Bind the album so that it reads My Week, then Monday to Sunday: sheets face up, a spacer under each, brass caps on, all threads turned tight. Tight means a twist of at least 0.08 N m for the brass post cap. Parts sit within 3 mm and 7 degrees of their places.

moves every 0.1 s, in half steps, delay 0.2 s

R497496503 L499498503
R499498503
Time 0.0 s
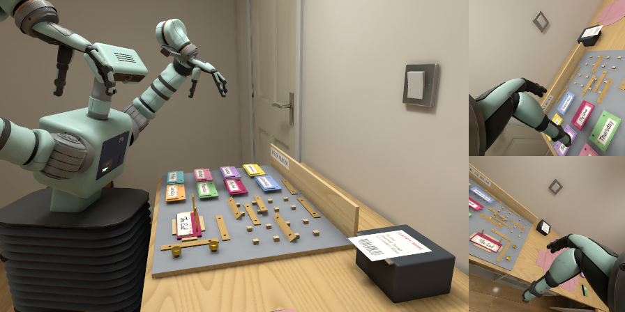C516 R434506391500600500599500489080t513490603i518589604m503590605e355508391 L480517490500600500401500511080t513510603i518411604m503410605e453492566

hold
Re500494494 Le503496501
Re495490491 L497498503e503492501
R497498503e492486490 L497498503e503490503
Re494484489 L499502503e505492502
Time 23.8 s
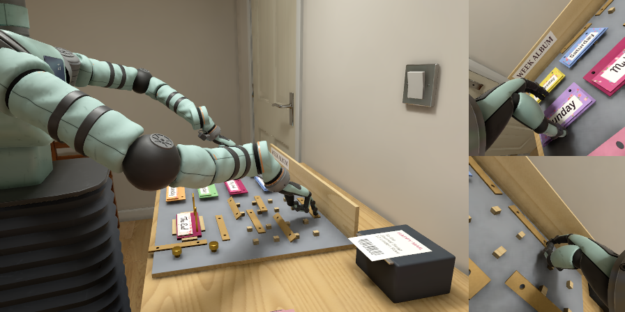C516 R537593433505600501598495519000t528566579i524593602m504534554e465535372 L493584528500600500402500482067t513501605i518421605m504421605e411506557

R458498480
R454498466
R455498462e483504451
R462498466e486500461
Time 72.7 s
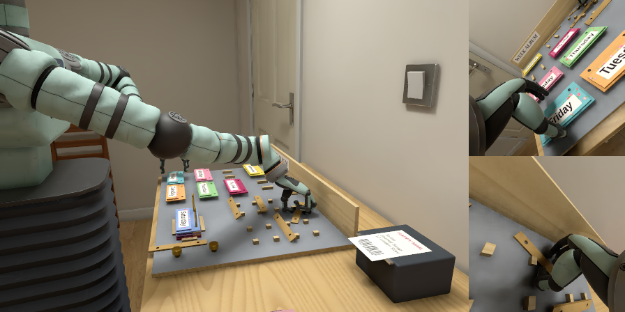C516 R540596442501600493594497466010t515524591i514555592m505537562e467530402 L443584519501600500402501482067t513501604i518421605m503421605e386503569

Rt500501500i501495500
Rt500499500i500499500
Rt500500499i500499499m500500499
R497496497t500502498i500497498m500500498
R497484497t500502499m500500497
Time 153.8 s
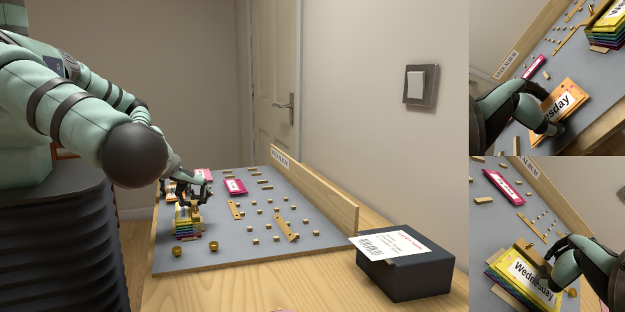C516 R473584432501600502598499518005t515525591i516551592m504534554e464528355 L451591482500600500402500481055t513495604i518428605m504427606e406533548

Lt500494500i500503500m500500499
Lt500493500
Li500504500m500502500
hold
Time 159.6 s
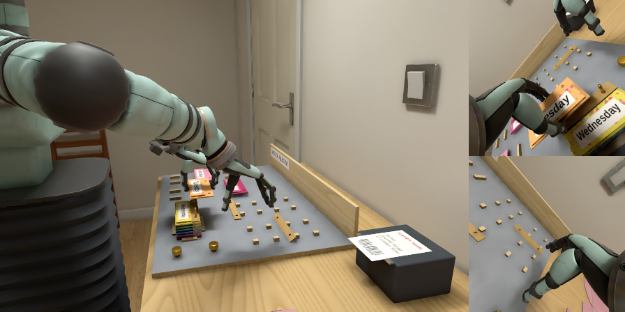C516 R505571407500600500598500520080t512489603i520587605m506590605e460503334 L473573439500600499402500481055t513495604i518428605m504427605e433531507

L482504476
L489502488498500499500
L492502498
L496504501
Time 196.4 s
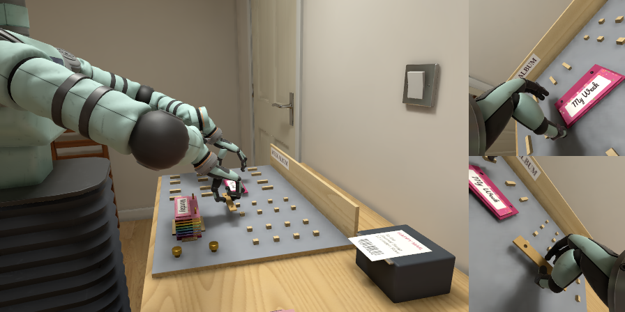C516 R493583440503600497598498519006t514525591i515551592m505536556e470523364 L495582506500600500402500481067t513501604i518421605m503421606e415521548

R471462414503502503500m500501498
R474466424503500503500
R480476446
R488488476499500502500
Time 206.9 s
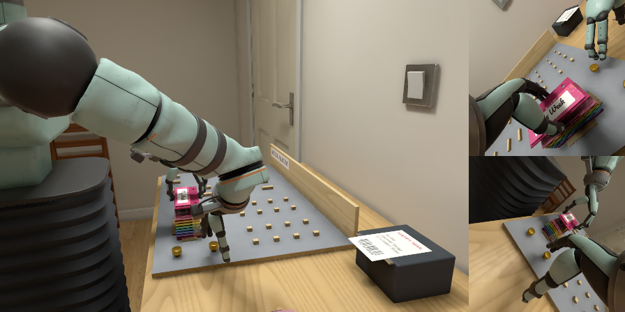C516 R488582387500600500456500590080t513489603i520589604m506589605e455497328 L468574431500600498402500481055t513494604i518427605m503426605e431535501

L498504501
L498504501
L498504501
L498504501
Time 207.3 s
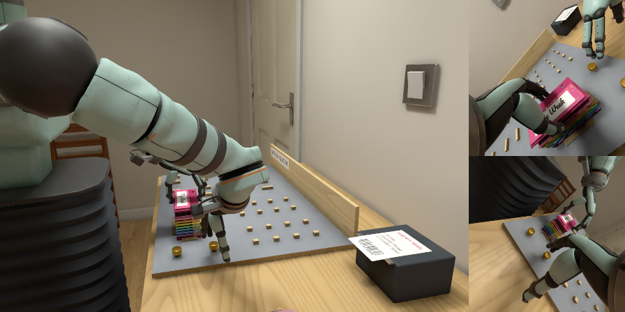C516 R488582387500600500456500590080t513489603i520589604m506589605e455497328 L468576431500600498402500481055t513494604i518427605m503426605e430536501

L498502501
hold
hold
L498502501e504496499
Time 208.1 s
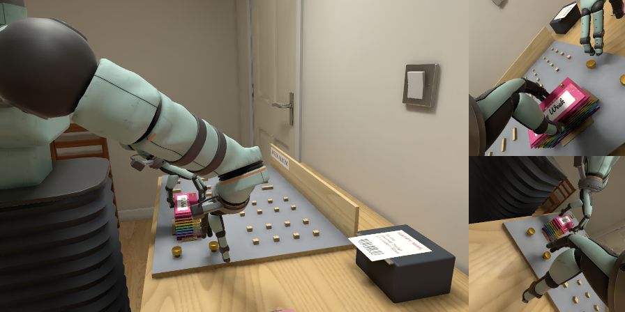C516 R488582387500600500456500590080t513489603i520589604m506589605e455498328 L468579431500600498402499481055t513494604i518427605m503426605e430536501

hold
R496494505t500505501i500495501m500494500 Lt501497500i500502500m500501500
R497492510t500511501i500489501m500488500 L498498501t500501500i500501500m500501500
R497492512t500514501i500487501m500487500 Li500499500m500499500
R497492512t500513500i500489500m500488500 Lt500502500i500498500m500498500
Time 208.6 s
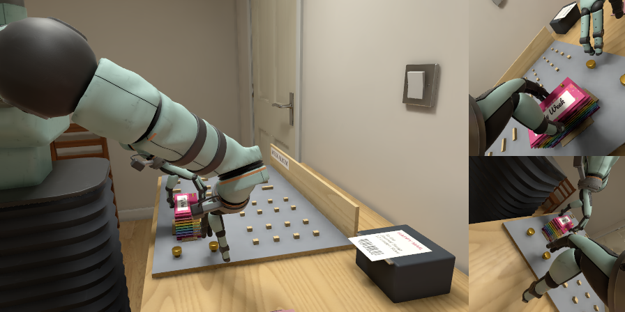C516 R488582387500600500456500590080t513492604i520586605m506586605e456497329 L468578431500600498402499481055t513494604i518427605m503426605e430536501

R496494515t500512500i500489500m500488500e510494509 Lt500502500i500497500m500497500
R494498521t500513500i500489500m500488500e511498512 L497498503498500499500t500503500i500497500m500496500
R493502523t500506500i500490500m500493500 L495500509484500497500t500507500i500493500m500493500
R493502525t500505500i500495500m500495500 L496504515473500494500m500495500
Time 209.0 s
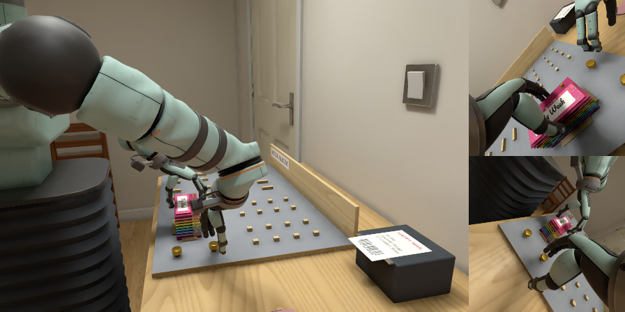C516 R488581390500600500457500590050t513508604i520571606m505570605e457497330 L468579431500600498402499481060t513497604i518424605m503424605e430536502

R492502527t500503500i500497500m500497500 L494506519467500492500
R492502527 L494506521466500494500
R493502525t500501500 L494506519466500494500
R494502521t500502500i500498500m500499500 L495506517465500492500e471508556
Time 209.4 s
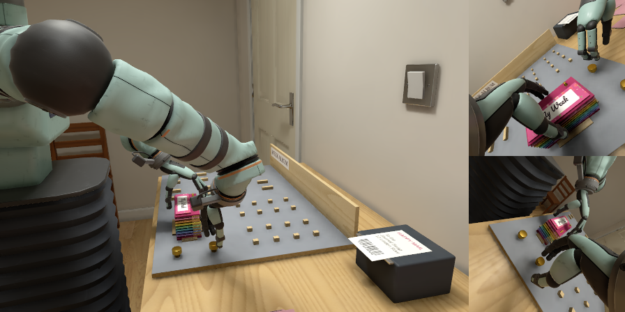C516 R487582396500600500456500590036t513515605i520563606m505563605e459498332 L467580433504597477402500481072t513503604i518418605m503419605e426539514

R492502521t500501500i500499500 L494506519465500492500e469508556
R492502521 L494508519466500494500e465512550
R496500513 L495508517466500494500e460514545
L495508517465500492500e457514542
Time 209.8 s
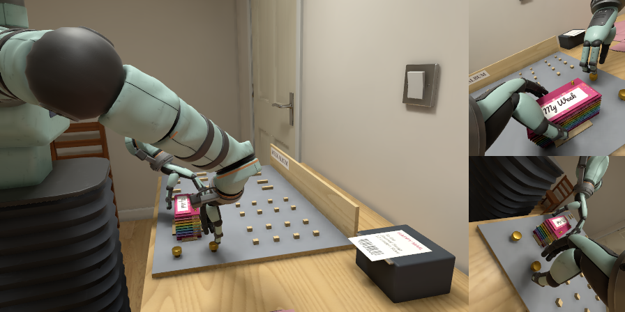C516 R486584401500600500457500590033t513516605i520562606m505562605e461500334 L466582437509586450402499481072t513503604i518418605m503419605e419541526

L494508519467500492500
L494508519466500494500
L495508517464500494500
L495508517465500492500
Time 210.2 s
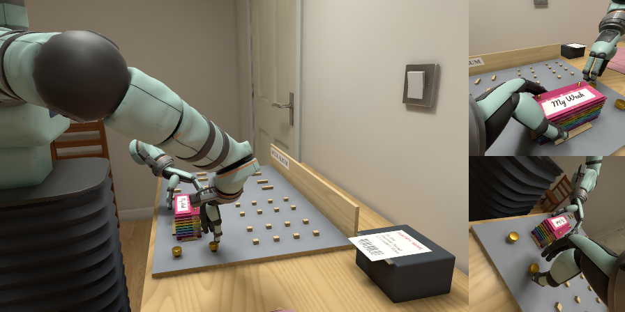C516 R486584401500600500457500590033t513516605i520562606m505562605e461500335 L466584440513570430402500482072t513503604i518418605m503419605e408545534

L496510515465500492500
L496510515464500494500
L495508517466500494500
L496508515469500493500
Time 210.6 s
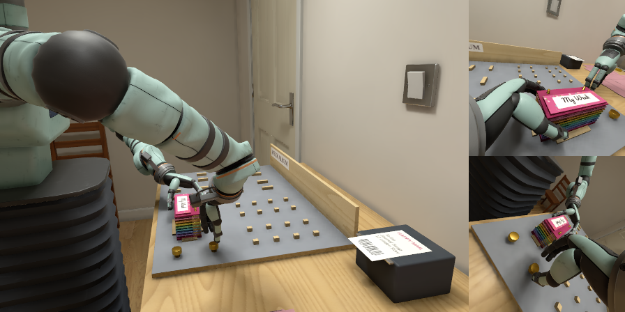C516 R486584401500600500457500590033t513516605i520562606m505562605e461500335 L466585443515551415402500482072t513503604i518418605m503419605e395552536

L495506509480498496500
hold
L498496499498500499500
hold
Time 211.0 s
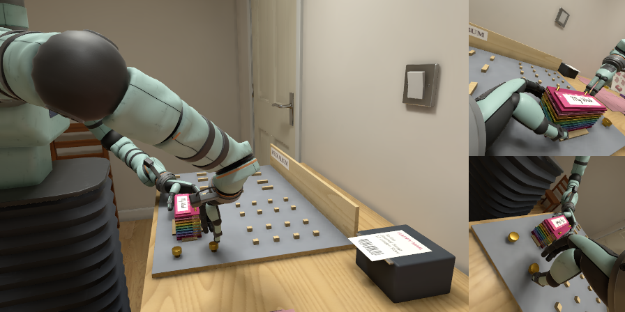C516 R486584401500600500457500590033t513516605i520562606m505562605e461500335 L465587445517535408402500482072t513503604i518418605m503419605e386558534

hold
R497510503500496500500
R499524504500492500500
R499524502501494498500
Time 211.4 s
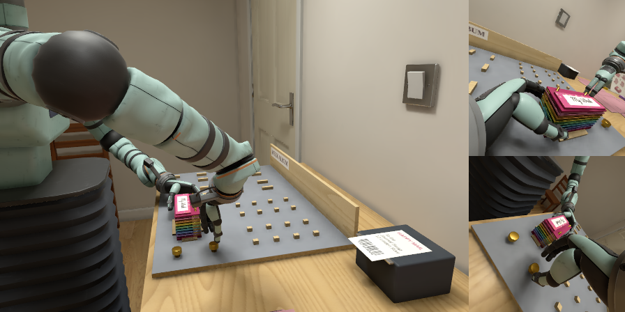C516 R486585402500600500455500589033t513516605i520562606m505562605e461501335 L465587445517534408402500482072t513503604i518418605m503419605e386558534

R498516499
R498510499500500500500
R498506501
R498502501
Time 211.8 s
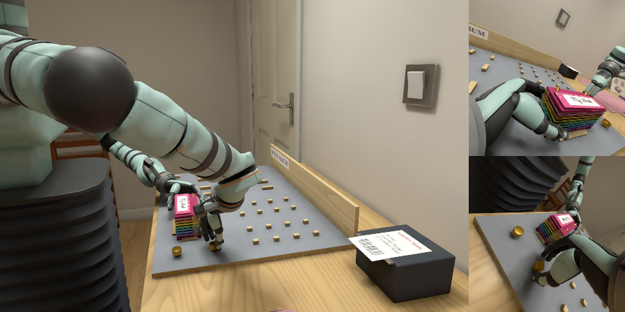C516 R486589402500600500453500588033t513516605i520562606m505562605e462504337 L465587445517534408402500482072t513503604i518418605m503419605e386558534

hold
hold
Rt500503500i500496500m500498500
Rt500505500i500494500m500495500
Ri500494500
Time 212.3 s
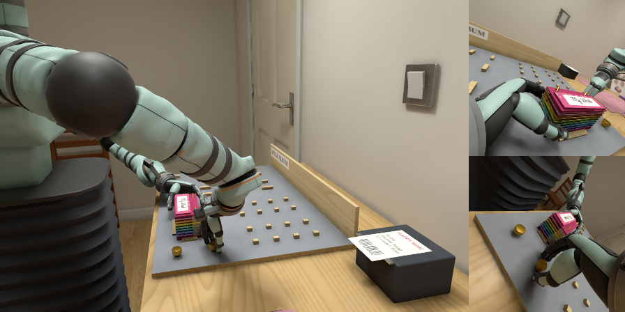C516 R486590402500600500453500588032t513517605i520561606m505562605e462505337 L465587445517534408402500482072t513503604i518418605m503419605e386558534

Rt500505500i500494500m500495500
Rt500505500i500494500m500495500
Rt500505500i500494500m500495500
Rt500505500i500494500m500495500
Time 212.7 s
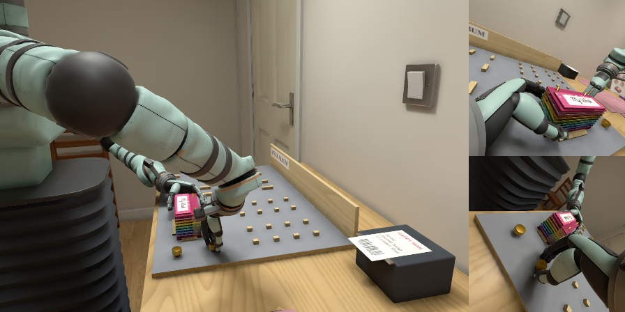C516 R486590402500600500453500588021t513522605i520554606m505556605e462505337 L465587445517534408402500482072t513503604i518418605m503419605e386558534

Rt500499500i500499499m500495500
Rm500495500
Rt500505499i500496499m500500499
Rt500511498i500494499m500500499
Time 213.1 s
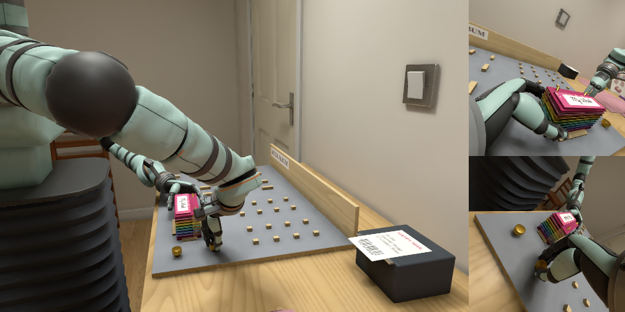C516 R486590402500600500453500588016t513522605i520551606m505551605e462505337 L465587445517534408402500482072t513503604i518418605m503419605e386558534

Rt501513497i499493499m500499499
Rt501511497m500497498
R498494501m500496499
R498490501i499492498
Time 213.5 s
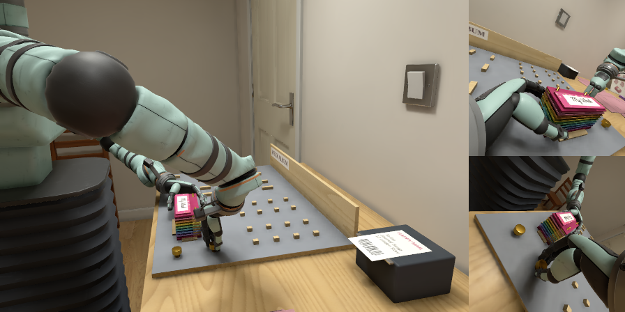C516 R486590402500600500453500588014t512525605i521551606m506552605e462505337 L465587445517534408402500482072t513503604i518418605m503419605e386558534

R498484501t502509498
R498478501
R497458503
R494440505500496500500
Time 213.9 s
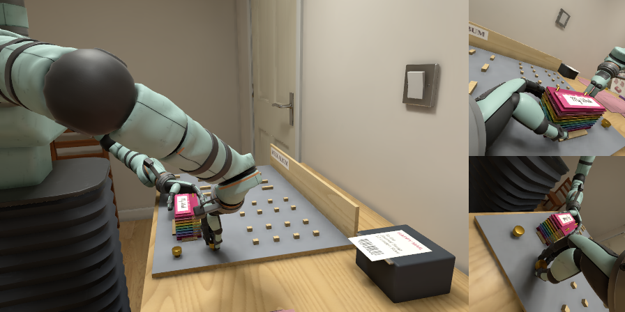C516 R486588402500600500453500588014t512524605i521550606m506551605e461503336 L465587445517534408402500482072t513503604i518418605m503419605e386558534

R491440510500478500500e508468507
R489450516500458500500t503512497i498493497m499496498e522478525
R491462516500444500500t503513497i498492497m499495498
R491470518500436500500t503513496
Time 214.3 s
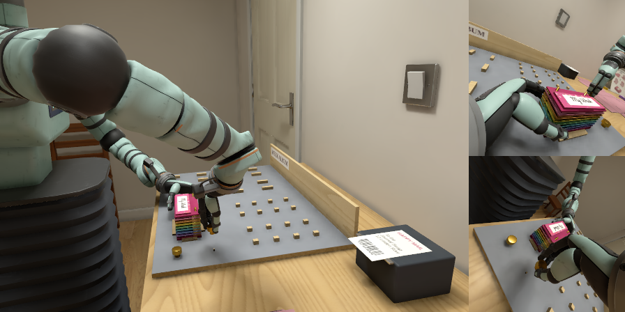C516 R485577403501600500443500582014t512524605i521550606m506551605e463496337 L465587445517534408402500482072t513503604i518418605m503419605e386558534

R488476519500434500500
R486478519498434499500m500496498
R484480520498432499500
R483484522500432500500e529496558
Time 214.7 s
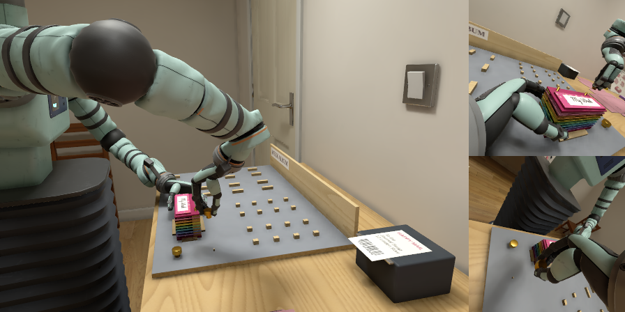C516 R483571408500600500408500540013t513524605i521550606m505550605e469497346 L465587445517534408402499482072t513503604i518418605m503419605e386558534

R483486524500434500500
R485486525498434499500
R485488525498434499500
R483488524500434500500
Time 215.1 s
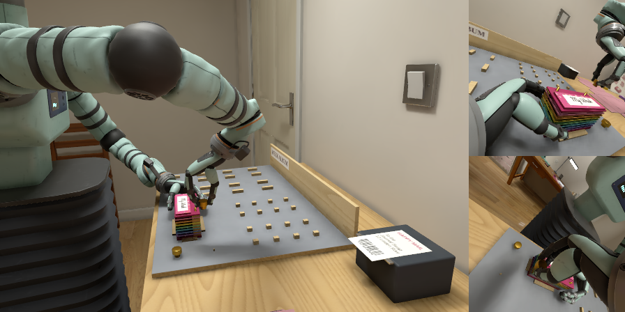C516 R479568413500600500401500488013t513524605i521550606m505550605e474496358 L465587445517534408402500482072t513503604i518418605m503419605e386558534

R483490524500434500500
R483492524498436499500
R483502522498444499500
R486508521500454500500
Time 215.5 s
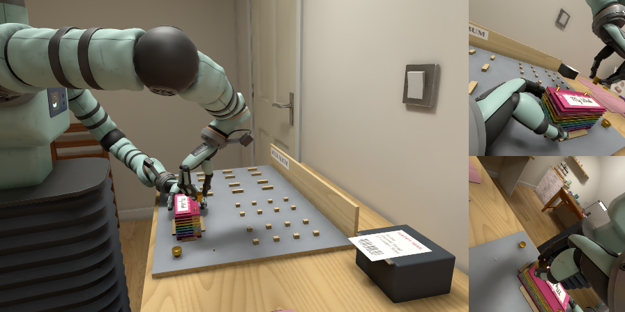C516 R476567418500600500419500441013t513524605i521550606m505550605e478496370 L465587445517534408402500482072t513503604i518418605m503419605e386558534

R490506514500474500500
hold
hold
hold
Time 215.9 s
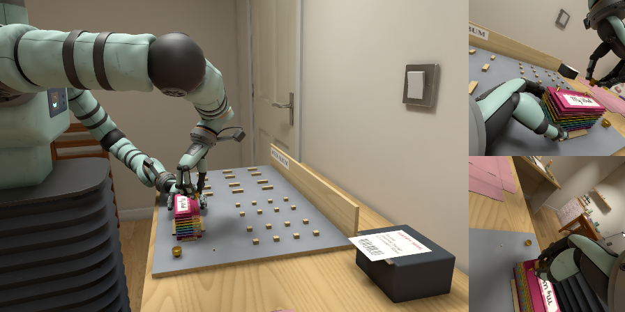C516 R474568421500600500434500425013t513524605i521550606m505550605e478497375 L465587445517534408402500482072t513503604i518418605m503419605e386558534

Ri497491497
hold
R497498497
hold
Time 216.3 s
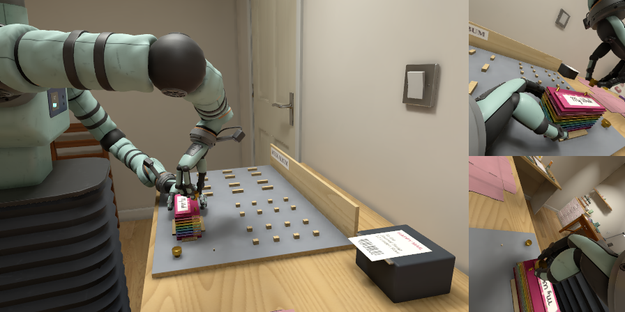C516 R474568421500600500434500425013t513524605i520550606m505550605e478497375 L465587445517534408402500482072t513503604i518418605m503419605e386558534

hold
hold
R498508499t502517495i498489496m500495498
R498520499t502518495i498488496
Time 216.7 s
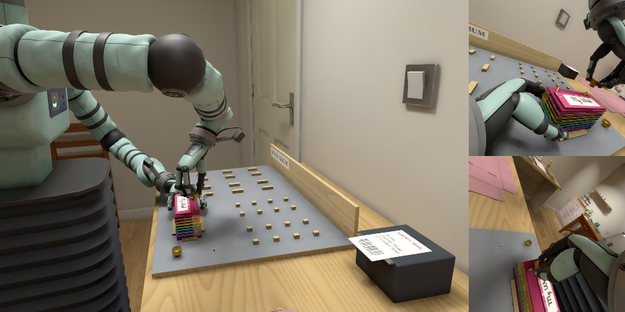C516 R474568421500600500434500425013t513524605i520550606m505550605e478497375 L465587445517534408402500482072t513503604i518418605m503419605e386558534

R498518499t502518494m500494497
R498512499
R498510499
R498506499
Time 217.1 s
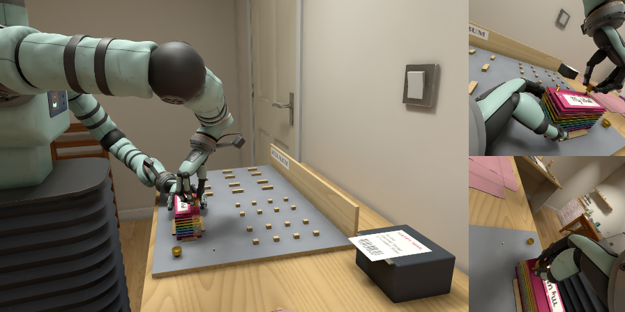C516 R474573421500600500434500425013t513525605i521550606m505550605e478501375 L465587445517534408402500482072t513503604i518418605m503419605e386558534

R498504499
R498502499
R498500499
R498500499500506500500
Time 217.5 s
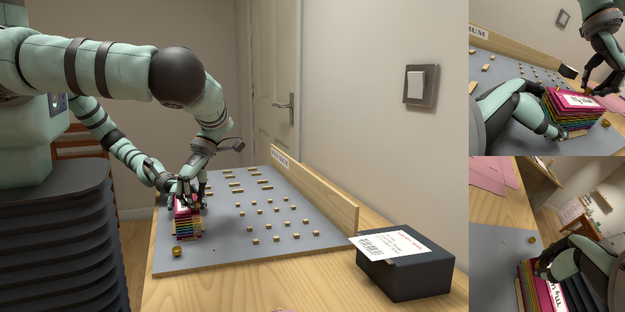C516 R474574421500600500434500425013t513525605i521550606m505550605e478502375 L465587445517534408402500482072t513503604i518418605m503419605e386558534

R498500499502542501500
R496498499502580499500
R496498499500598500500
R496498499500602500500e486500440
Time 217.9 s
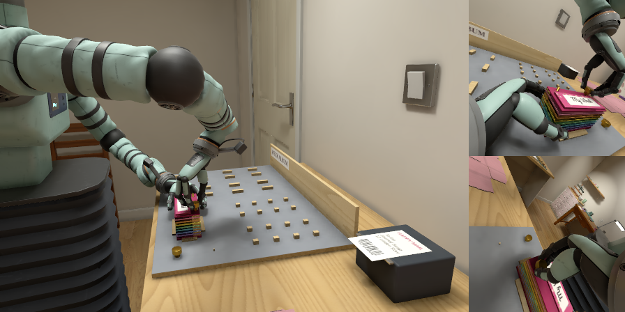C516 R474574421501600500409501458013t513525605i521550606m505550604e477502371 L465587445517534408402500482072t513503604i518418605m503419605e386558534

R496498499500602500500
R496498499502602501500
R496498499502600501500
R498498501502602501500e469490428
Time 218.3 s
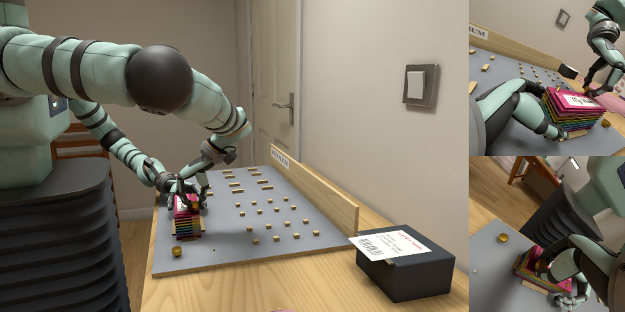C516 R474574421500600500406500534013t512524605i521549606m505550604e473502356 L465587445517534408402500482072t513503604i518418605m503419605e386558533

R498498501500602500500
R496498501500600500500
R498500501501600498500t505519494i497489495m500495498
R498500499501598498500
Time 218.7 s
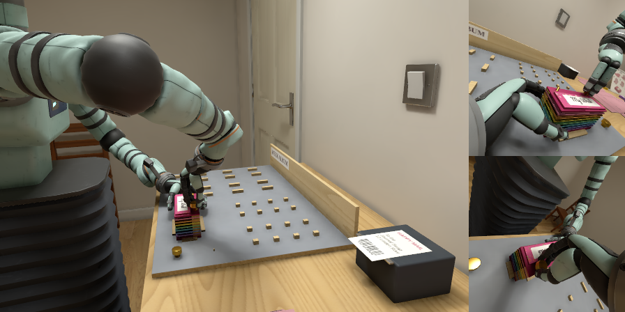C516 R474574421500600499448501585013t511524604i521549606m505550604e466499342 L465587445517534408402500482072t513503604i518418605m503419605e386558533

R496498499502586501500
R493498502504574501500e479514473
R493498502502574501500e468556466
R496500501500586500500
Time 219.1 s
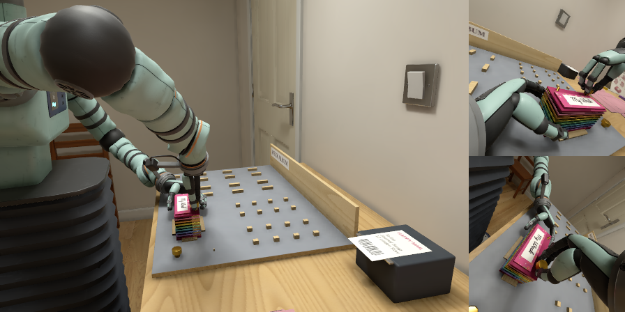C516 R474574421500600499518501598013t511524604i520549605m506551604e461496335 L465587445517534408402499482072t513503604i518418605m503419605e386558533

R498498501501598498500
R498498501501604498500
R499498504501604498500t507518494
R499498502501602498500
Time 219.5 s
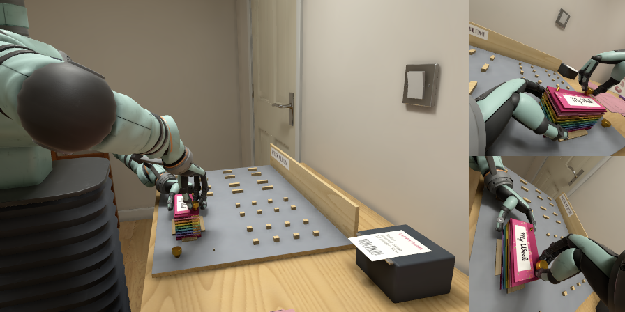C516 R474574421499600499573501568013t511525604i520549606m506551605e457512333 L465587445517534408402500482072t513503604i518418605m503419605e386558534

R498496501501592498500
R497496503501554496500
hold
R496496501498504499500
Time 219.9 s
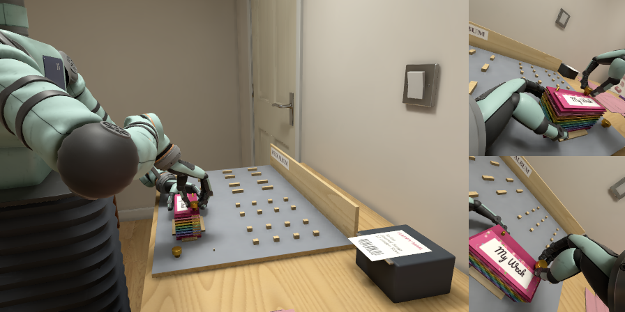C516 R475574421500600501599500513013t513525605i520550606m506551604e458526343 L465587445517534408402499482072t513503604i518418605m503419605e386558533

hold
hold
R498498501500498500500t502513496i498491497m500496498 Lt500495500i500503500m500503500
R498498501500494500500t501504499i500497499m500499499 Lt500493500i500505500m500505500
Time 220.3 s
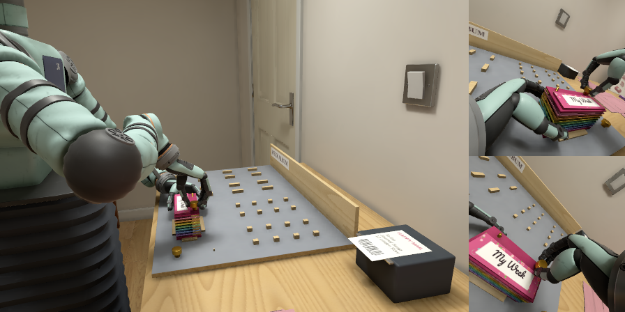C516 R474574421500600500599500511013t514525605i520550606m506551605e459527344 L465587445517534408402500482072t513503604i518418605m503419605e386558533

R498496501500492500500t500499500i500501500m500501500 Li500505500m500505500
R498496501500482500500t500499500i500501500m500501500 Lt500496500i500505500m500505500
R498498501500448500500t500498500i499502500m500502500 Lt500495500i500503500m500502500
R498498501500414500500t500498500i500502500m500502500e491428445 Lt500490500i500505500m500502500
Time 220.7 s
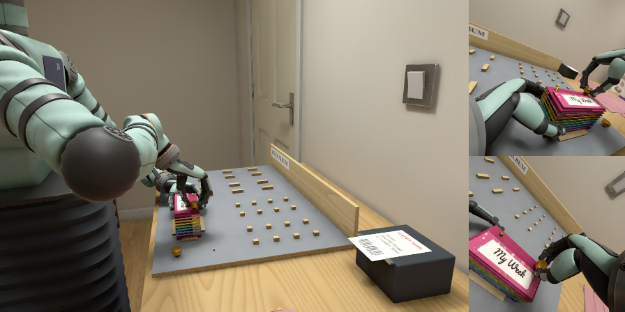C516 R474575421499600500597501525017t514523605i520552606m506552605e458525342 L465587445517534408402500482059t513497604i518425605m503425605e386558533

R496496499500398500500t500494500i500508499m500506500 Lt500499500i500501500
R497496497500396500500i500509499m500508500
R498496499502396501500t499497500i500506500 Lt500502500
R498496501501400502500m500503501e531406515
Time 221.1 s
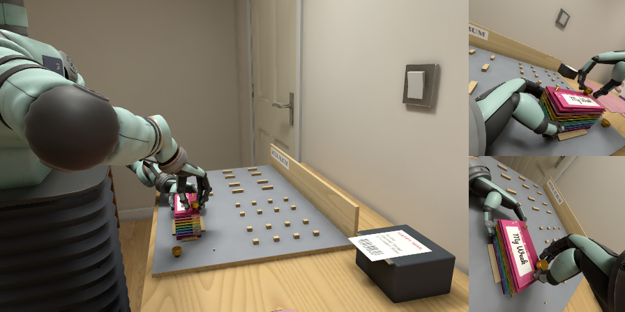C516 R474575421500600498552501585029t514518605i520560605m506559605e457509332 L465587445517534408402500482057t513495604i518426605m503426605e386558533

R499496502502414501500e546398542
R504494499502428501500
R504494499500434500500
R500496500500422500500
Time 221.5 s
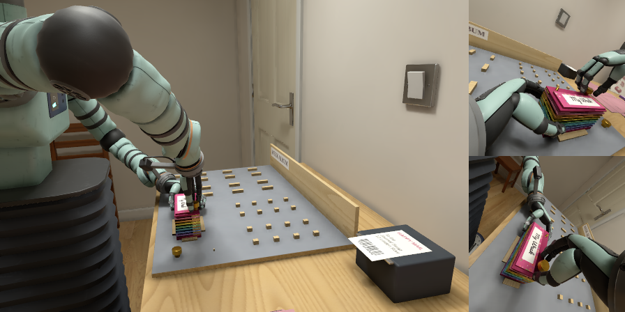C516 R474575421500600500498500600031t513518605i520561606m506561606e464491338 L465587445517534408402499482057t513496604i518426605m503426605e386558534

R496496501500404500500
R497494503502396501500
R497496503499396502500e535524566
R498498501498396499500
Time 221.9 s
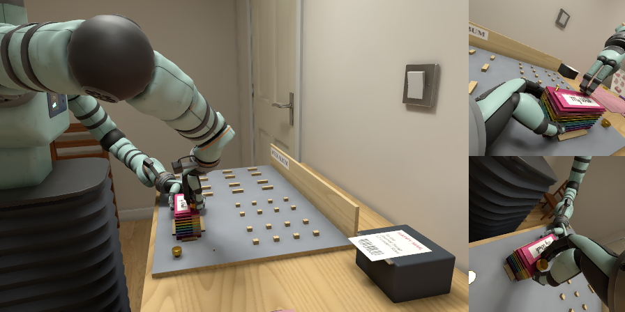C516 R475574421501600500435500576030t513518605i520561606m506561606e468498345 L465587445517534408402500482057t513496604i518426605m503426605e386558534

R498498501498396499500
R498496501498396499500e530502584
R498496499499396498500
R498498499499396498500
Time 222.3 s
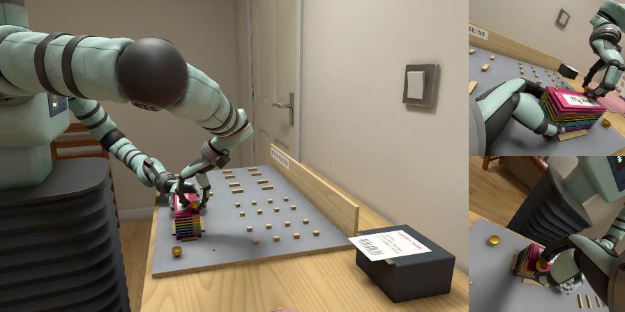C516 R474574421500600501400500497030t513518605i520561606m506561606e475500361 L465587445517534408402500482057t513496604i518426605m503426605e386558533

R496498499499396498500
R498496499499396498500
R498498499497394497500
R498498499497396497500
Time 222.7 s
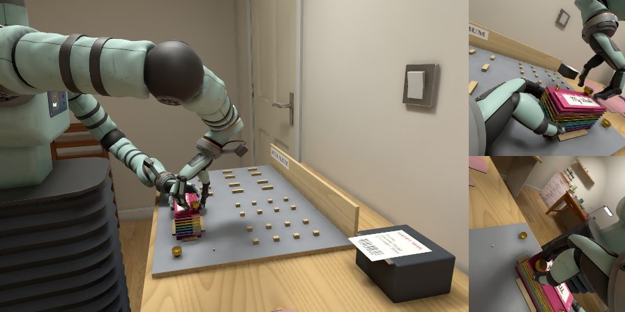C516 R474574421499600501425500434030t513518605i520561606m506561606e478500374 L465587445517534408402500482057t513496604i518426605m503426605e386558533

R498498499499396498500
R498498499501396498500
R498496499501398498500
R499496498501398498500
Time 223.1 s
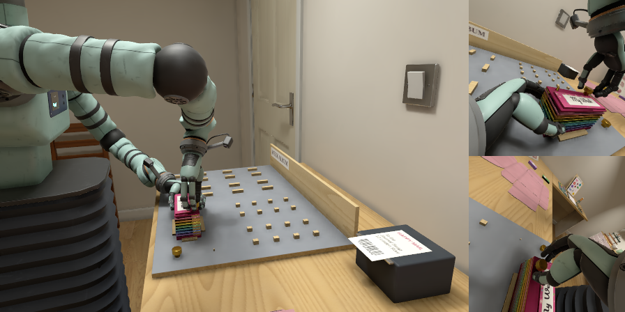C516 R474574421499600500507501400030t513518605i520561606m506561606e478501380 L465587445517534408402500482057t513496604i518426605m503426605e386558533

R499498498501400498500
R496498499501434498500
hold
R498498499498498499500
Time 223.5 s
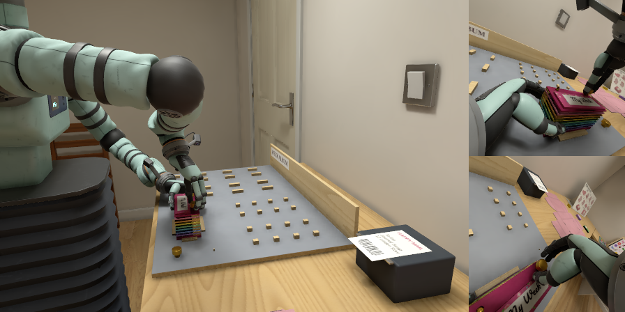C516 R474574421500600501561500420030t513518605i520561606m506561606e477506373 L465587445517534408402500482057t513496604i518426605m503426605e386558533

hold
R498498501500500500500t500503500i500496500m500497500
R498498499t500506500i500493500m500494500
R499498498500502500500t500506500m500494500
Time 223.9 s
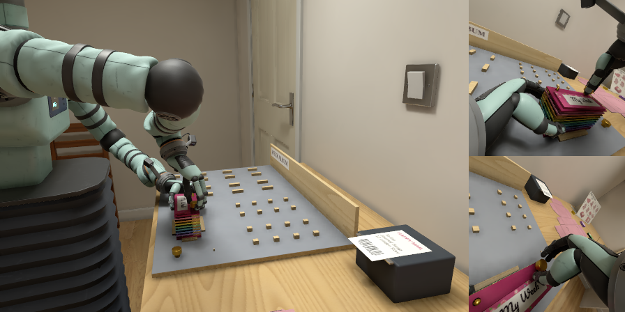C516 R474574421500600500562500421029t513518605i520560606m506560606e477507373 L465587445517534408402500482057t513496604i518426605m503426605e386558533

R498498499500504500500t500506500i500493500m500494500
R498496499500506500500t500505500i500493500m500494500
R498496499500508500500t500505500i500493500m500494500
R498498499500514500500t500502499i500496499m500498499
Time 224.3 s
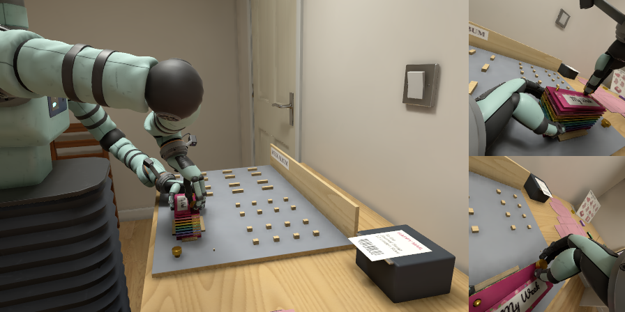C516 R474574421500600500560500420016t513524605i520553606m506553606e477506374 L465587445517534408402500482057t513496604i518426605m503426605e386558533

R498498499500546500500t501508498i499495498m499497498
R498498501500582500500t502514496i498492497m499494497
R498498501500600500500t502519493i498490496m499492496
R498496501500602500500t503518494
